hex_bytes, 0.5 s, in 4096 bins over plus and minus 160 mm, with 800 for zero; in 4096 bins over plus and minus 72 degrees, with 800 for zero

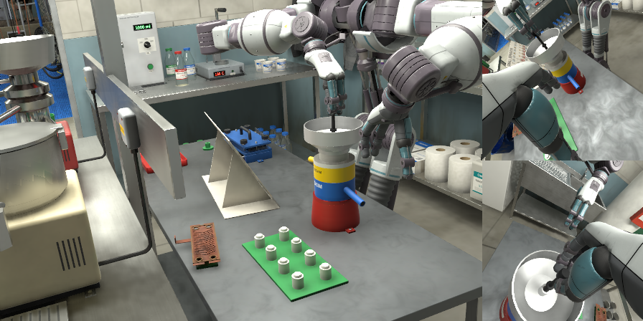R 232 356 1378, 1 100 -4, 15 -4 -99, 10, tips 21 41 152, 35 71 154, 9 72 153. L 301 411 1058, -1 100 0, 24 0 -97, 119, tips 21 22 147, 30 -137 149, 5 -138 150. Base. Camera 716, -3 34 94, 100 9 0

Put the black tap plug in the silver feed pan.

8017FA8ED800800800FFF80A8187EF7F47E87FB8047EA7F7800800800800800800000800800800800800800800800800800800800
